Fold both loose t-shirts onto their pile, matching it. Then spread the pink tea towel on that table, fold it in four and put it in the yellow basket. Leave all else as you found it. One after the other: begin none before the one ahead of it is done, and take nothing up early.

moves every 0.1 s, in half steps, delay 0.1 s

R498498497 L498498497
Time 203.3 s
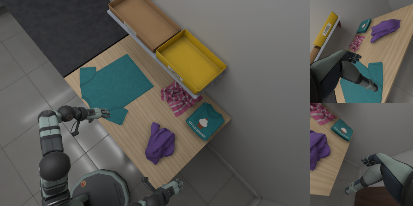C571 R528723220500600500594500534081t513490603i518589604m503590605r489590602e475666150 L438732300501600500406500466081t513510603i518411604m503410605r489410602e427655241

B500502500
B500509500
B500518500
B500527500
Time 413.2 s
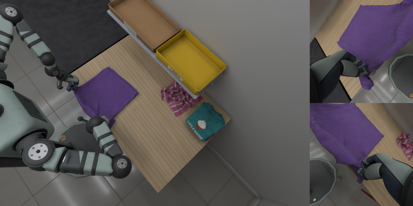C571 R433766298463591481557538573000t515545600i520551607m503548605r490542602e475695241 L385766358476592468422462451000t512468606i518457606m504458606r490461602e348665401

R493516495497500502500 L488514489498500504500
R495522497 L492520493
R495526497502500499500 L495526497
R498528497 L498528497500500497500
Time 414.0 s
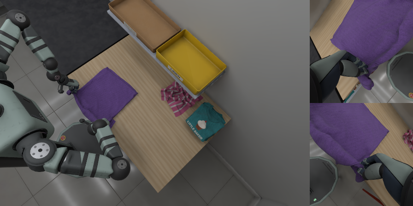C571 R432777297464591481557538573000t515545600i520551607m503548605r490542602e473700238 L383777356476592468422462451000t512468606i518457606m504458606r490461602e350674402

R499502498
hold
hold
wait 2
R498502501502502499500 L500502500502500499500
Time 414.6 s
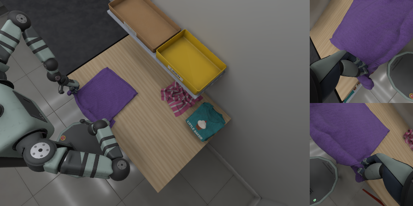C571 R432777297464591481557538573000t515545600i520551607m503548605r490542602e472701238 L383777356476592468422462451000t512468606i518457606m504458606r490461602e350675402

R501504502503502498500 L502504503502500496500
R504508505505500496500 L507508505502500496500
R505510506505500496500 L509510508503500495500
R508510507506500495500 L510510510505500493500
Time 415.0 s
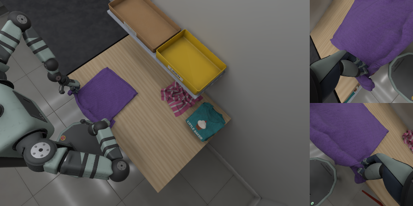C571 R433779299466593485558534574000t515545600i520551607m503548605r490542602e472702236 L385779358479593471420466450000t512468606i518457606m504458606r490461602e349676402

R511506507506500495500 L512508511504498492500
R512504508506500495500 L513504513504500492500
R510502510506500495500 L511502514503500495500e486508501
R510502510505502496500 L511502514503500495500
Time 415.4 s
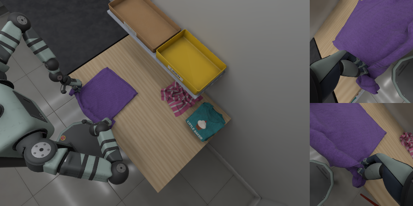C571 R436780301469595489559528576000t515545600i520551607m503548605r490542602e471702234 L388780361483595473419471449000t512468606i518457606m504458606r490461602e347678402

R512500508505502496500 L514500514503500495500
R513500510506500495500 L516500513505500493500
R513500510506500495500 L516500513505500493500
R512500508505500496500 L513500513503500495500
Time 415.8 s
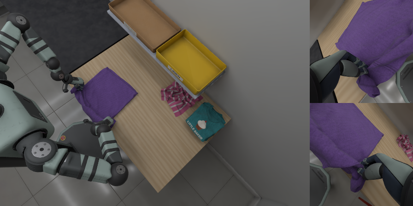C571 R439780303472596493560523576000t515545600i520551607m503548605r490542602e471702232 L391780364488596476418477448000t512468606i518457606m504458606r490461602e346679403

R511500507505500496500 L510500513502500496500
R508500507 L509500511502500496500
R504500505502500499500 L506500508
R502498503502500499500
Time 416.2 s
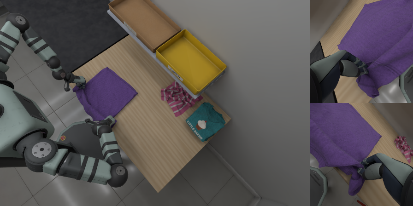C571 R441781305474596494560521577000t515545600i520551607m503548605r490542602e471702232 L393781366490597477417479448000t512468606i518457606m504458606r490461602e345679403

R500498500
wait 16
Rt501512494i497481492m500493497r500501500 Lt504470486i497517492m500508495r500499500
Rt499500500i498488496m500496499r500503500 Lt502484494i499507497m499502498r500495500
Rt498489504i498494498m500498500r500504500 Lt501497498i499497500m499496499r500492500
